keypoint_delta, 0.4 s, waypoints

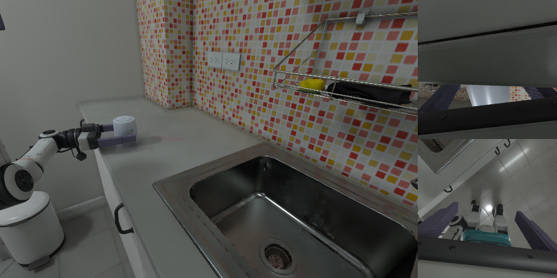R -221 -18 140, 0 100 0, -14 0 -99, 128. L -284 302 671, 94 -4 35, -35 0 94, 115. Camera 537, 2 43 90, 100 -5 0

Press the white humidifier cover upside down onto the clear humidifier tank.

R500500500 L470440490500500500499500500
